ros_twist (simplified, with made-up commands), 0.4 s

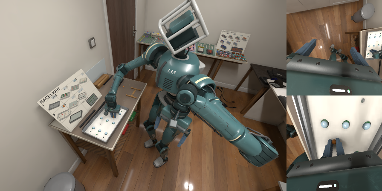R 435 -134 21, 1 0 -100, 84 -54 1, 13. L 300 331 386, 22 10 -97, 38 -92 0, 110. Base. Camera 543 530 884, -35 -63 -69, -90 44 5

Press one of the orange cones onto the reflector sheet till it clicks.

right_twist: {linear: {x: 0.002, y: 0.002, z: 0.035}, angular: {x: 0.00, y: 0.00, z: 0.00}}
right_gripper: {position: 0.000}
left_twist: {linear: {x: 0.000, y: 0.000, z: 0.000}, angular: {x: 0.00, y: 0.00, z: 0.00}}
left_gripper: {position: 0.110}
cmd_vel: {linear: {x: 0.000, y: 0.000}, angular: {z: 0.000}}
